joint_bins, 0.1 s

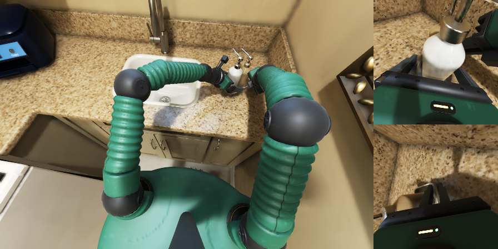R joints -17 34 -20 90 6 20 56, 698 -207 36, 60 -12 -79, -68 -58 -44, 18. L joints 9 51 41 82 15 11 -56, 693 -107 36, 52 -61 -59, -76 -65 0, 110. Torso joints 560. Base. Camera 97 14 611, 45 10 -89, 23 -97 0

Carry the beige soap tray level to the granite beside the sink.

128 130 128 127 128 128 128 42 128 130 128 128 128 127 127 255 128 128 128 128
